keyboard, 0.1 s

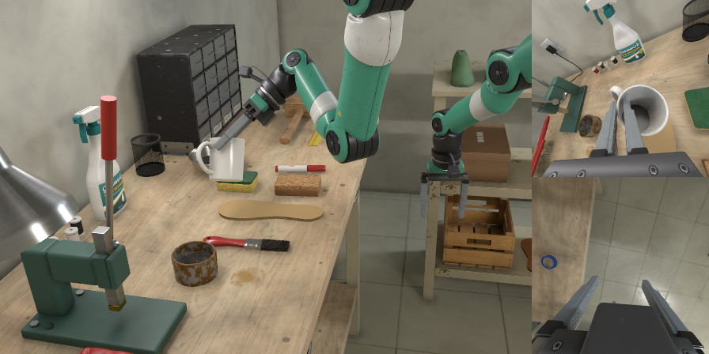R 393 735 1268, 0 100 0, 99 0 -15, 80. L -134 480 1187, -76 62 -20, 14 45 88, 11. Base. Camera 1558, -3 43 90, 100 7 0

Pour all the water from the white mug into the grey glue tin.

L> d12 f1 w21 i2 e3 l1 x11
